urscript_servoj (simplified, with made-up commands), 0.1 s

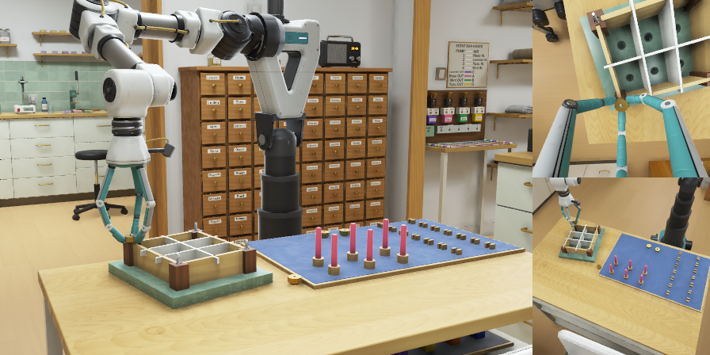R joints 32 96 -57 100 90 -63 49, 362 -660 840, 0 0 -100, 73 -68 0, 22, tips 0 -17 199, 16 7 199, -14 10 199. Torso joints 384. Base. Camera 1464 -1134 1145, -80 58 -16, 59 81 0
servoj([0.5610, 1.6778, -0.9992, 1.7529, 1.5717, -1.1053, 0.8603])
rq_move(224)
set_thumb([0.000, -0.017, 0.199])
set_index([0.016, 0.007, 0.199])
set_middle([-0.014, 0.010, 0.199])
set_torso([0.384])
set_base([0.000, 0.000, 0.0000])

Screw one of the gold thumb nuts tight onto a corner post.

servoj([0.5562, 1.6783, -0.9946, 1.7485, 1.5795, -1.1022, 1.1456])
rq_move(245)
set_thumb([0.000, -0.004, 0.195])
set_index([-0.003, 0.000, 0.192])
set_middle([0.001, -0.003, 0.193])
set_base([0.000, 0.000, 0.0001])
